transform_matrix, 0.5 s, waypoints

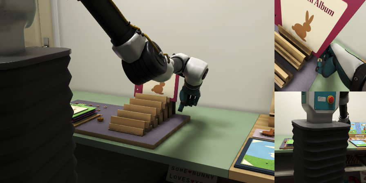R 523 -419 47, 1 26 -97, 100 -6 0, 5, tips 18 32 106, 18 59 108, 7 44 69, -10 41 61, -21 40 55. Base. Camera -653 -498 400, 95 21 -23, 21 -98 -1
matrix: 0.054 0.998 0.013 0.523 0.964 -0.056 0.261 -0.419 0.262 -0.002 -0.965 0.047; gripper: 0.005; thumb: 0.018 0.032 0.106; index: 0.018 0.059 0.108; middle: 0.007 0.044 0.069; ring: -0.010 0.041 0.061; little: -0.021 0.040 0.055
base: 0.000 0.000 0.000

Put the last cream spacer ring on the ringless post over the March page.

matrix: 0.305 0.949 0.085 0.396 0.917 -0.316 0.243 -0.418 0.258 0.004 -0.966 0.122; gripper: 0.002; thumb: 0.018 0.033 0.105; index: 0.019 0.057 0.107; ring: -0.010 0.041 0.062
